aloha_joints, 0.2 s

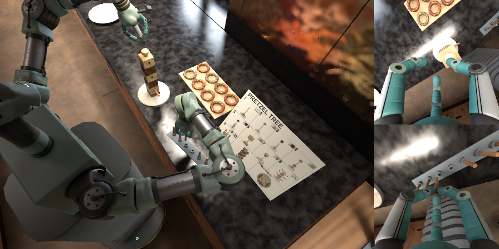R joints 94 40 -93 114 -121 104 15, 452 -161 1044, 1 3 -100, -89 -45 -2, 4, tips 0 -11 145, 8 5 145, -8 5 145. L joints 124 38 -104 78 -101 105 -104, 584 236 1278, 23 -15 -96, -36 -93 6, 45, tips 0 31 147, 26 -15 146, -26 -15 147. Torso joints 446. Base. Camera 130 -457 1888, 37 33 -87, 68 -74 1
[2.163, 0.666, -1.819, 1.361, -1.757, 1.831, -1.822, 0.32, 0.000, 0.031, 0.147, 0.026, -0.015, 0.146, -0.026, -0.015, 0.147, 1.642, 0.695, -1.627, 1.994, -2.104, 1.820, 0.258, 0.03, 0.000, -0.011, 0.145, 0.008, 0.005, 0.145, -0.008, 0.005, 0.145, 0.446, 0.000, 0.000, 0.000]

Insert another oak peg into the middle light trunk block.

[2.162, 0.666, -1.819, 1.361, -1.757, 1.831, -1.822, 0.32, 0.000, 0.031, 0.147, 0.026, -0.015, 0.146, -0.026, -0.015, 0.147, 1.614, 0.704, -1.528, 1.986, -2.050, 1.749, 0.275, 0.00, 0.000, 0.002, 0.138, -0.007, -0.005, 0.135, 0.006, -0.005, 0.135, 0.446, 0.000, 0.000, 0.000]
